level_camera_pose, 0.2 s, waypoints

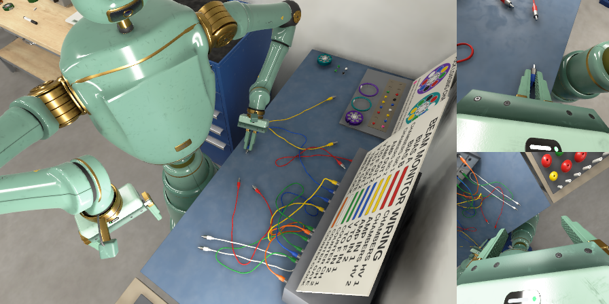R -273 587 216, 0 100 0, -83 0 -55, 110. L -30 977 684, -27 74 -61, -92 -2 38, 11. Base. Camera 993, -9 82 56, 99 11 0
R432647304500600500417500445110 L492744421473574439408498538011 B500500500

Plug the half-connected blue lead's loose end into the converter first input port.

L493738420477574437406500533000
